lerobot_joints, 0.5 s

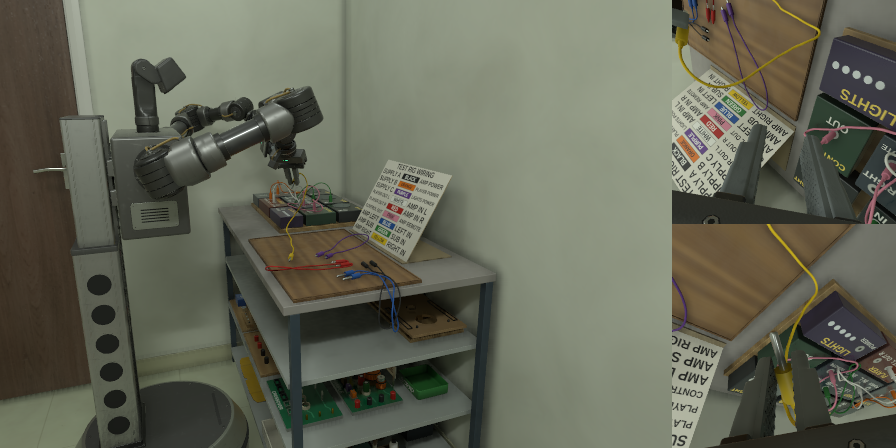R joints 113 10 -90 108 -66 1 139, 498 58 222, 28 41 -87, -82 58 1, 14. L joints 125 67 -108 111 -52 31 153, 515 299 255, 27 -65 -71, 7 75 -65, 28. Torso joints 633. Base. Camera 39 -1516 501, 35 90 -26, 93 -36 0
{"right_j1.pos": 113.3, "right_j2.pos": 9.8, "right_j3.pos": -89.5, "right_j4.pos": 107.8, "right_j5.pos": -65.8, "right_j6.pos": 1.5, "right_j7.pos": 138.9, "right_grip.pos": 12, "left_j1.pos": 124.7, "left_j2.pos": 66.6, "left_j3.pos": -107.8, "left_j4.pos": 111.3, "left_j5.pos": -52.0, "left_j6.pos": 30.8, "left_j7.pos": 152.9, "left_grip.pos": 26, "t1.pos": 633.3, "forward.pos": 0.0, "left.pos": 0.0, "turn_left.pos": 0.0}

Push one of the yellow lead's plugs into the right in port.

{"right_j1.pos": 113.3, "right_j2.pos": 9.8, "right_j3.pos": -89.5, "right_j4.pos": 107.9, "right_j5.pos": -65.9, "right_j6.pos": 1.5, "right_j7.pos": 138.8, "right_grip.pos": 0, "left_j1.pos": 107.7, "left_j2.pos": 55.9, "left_j3.pos": -103.1, "left_j4.pos": 111.3, "left_j5.pos": -23.8, "left_j6.pos": 36.4, "left_j7.pos": 156.6, "left_grip.pos": 26, "t1.pos": 633.1, "forward.pos": 0.0, "left.pos": 0.0, "turn_left.pos": 0.0}
